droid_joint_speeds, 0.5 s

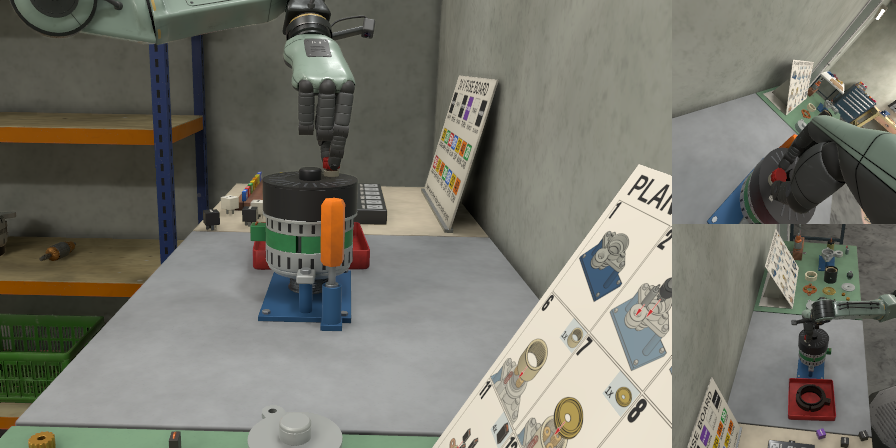R joints 5 30 72 -38 -106 93, 640 -169 200, 1 0 -100, -29 -96 -1, 8, tips 19 37 148, 21 75 150, 8 53 78, -13 50 70. Torso joints 817. Base. Camera 238 -950 323, 45 86 -25, 89 -46 2

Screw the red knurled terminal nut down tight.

[0.01, 0.11, -0.19, 0.05, -0.11, 0.29, 0.90, -0.001, -0.016, 0.002, -0.002, 0.015, 0.002, 0.000, 0.000, 0.002, 0.000, 0.000, 0.002, 0.000, 0.000, 0.000, 0.000]
